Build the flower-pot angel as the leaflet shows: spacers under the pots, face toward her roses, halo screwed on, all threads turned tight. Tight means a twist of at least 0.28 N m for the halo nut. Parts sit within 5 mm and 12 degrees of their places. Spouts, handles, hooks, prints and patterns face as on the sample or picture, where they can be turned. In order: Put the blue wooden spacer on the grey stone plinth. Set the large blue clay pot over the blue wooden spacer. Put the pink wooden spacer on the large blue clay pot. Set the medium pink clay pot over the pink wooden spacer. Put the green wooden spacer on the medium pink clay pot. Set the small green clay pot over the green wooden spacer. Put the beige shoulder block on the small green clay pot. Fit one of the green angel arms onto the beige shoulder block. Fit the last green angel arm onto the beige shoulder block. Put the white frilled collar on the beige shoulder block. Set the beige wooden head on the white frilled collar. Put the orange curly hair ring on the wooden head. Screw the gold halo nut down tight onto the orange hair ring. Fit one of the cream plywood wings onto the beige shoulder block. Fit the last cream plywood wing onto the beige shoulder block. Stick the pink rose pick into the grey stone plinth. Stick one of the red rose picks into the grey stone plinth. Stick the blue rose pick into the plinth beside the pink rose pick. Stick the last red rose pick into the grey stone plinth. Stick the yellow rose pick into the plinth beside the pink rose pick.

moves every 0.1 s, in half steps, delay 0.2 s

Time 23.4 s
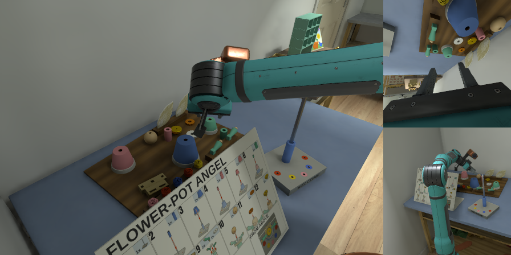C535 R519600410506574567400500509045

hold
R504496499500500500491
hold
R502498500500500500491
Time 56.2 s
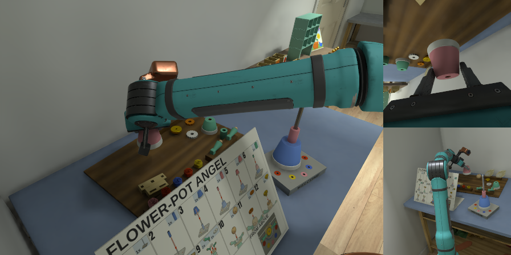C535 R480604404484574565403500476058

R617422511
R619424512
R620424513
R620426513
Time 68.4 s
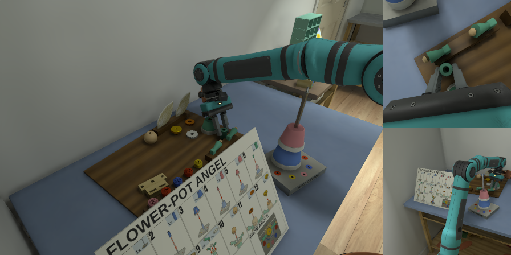C535 R535639439527587459416500445025

R498398489500518500500
R506382483500524500500
R521374473500526500500
R537378465500530500500
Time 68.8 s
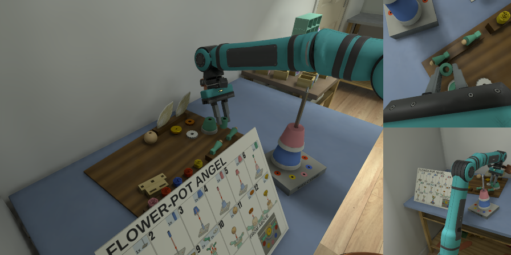C535 R535620437522588457411500455025

R552384457498530500500
R561390453498532500500
R568394450498532500500
R572398448500532500500
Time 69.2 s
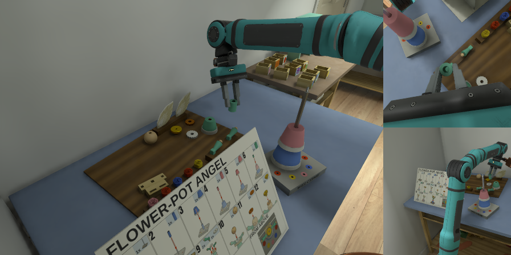C535 R543602431514587454404500471025

R573400448500532500500
R575400448500532500500
R577404447500532500500
R578406444500532500500
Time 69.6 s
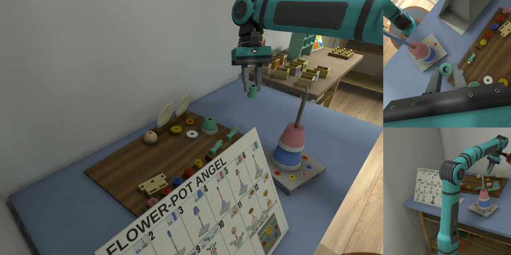C535 R555584422504588452400500490025

R582414442500534500500
R586424440499534498500
R587446440499534498500
R581468443499530498500
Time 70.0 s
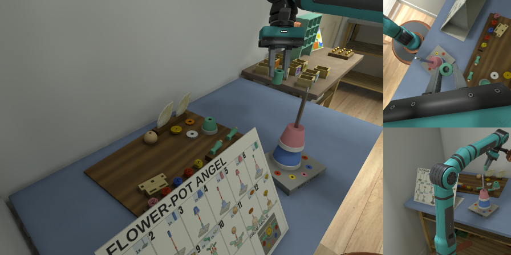C535 R569569412494588452401500511025

R566492454500524500500
R548504467500518500500
R525506480
hold
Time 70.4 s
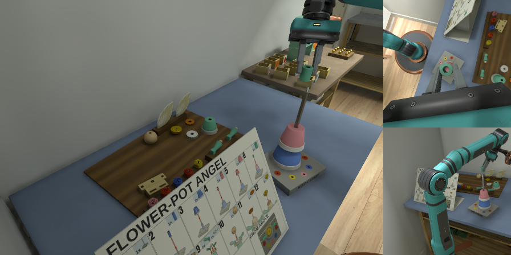C535 R582566403486587453404500528025

R503500498
hold
hold
R502510496
R499522496
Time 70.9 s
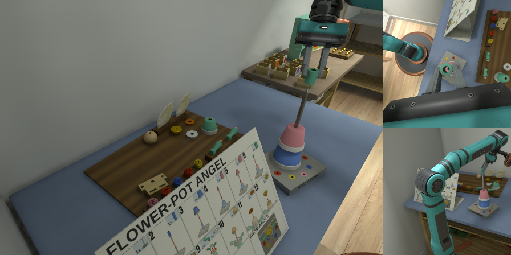C535 R583567403486587453404500529025

R499530496
R500528497
R502528499
R502528499
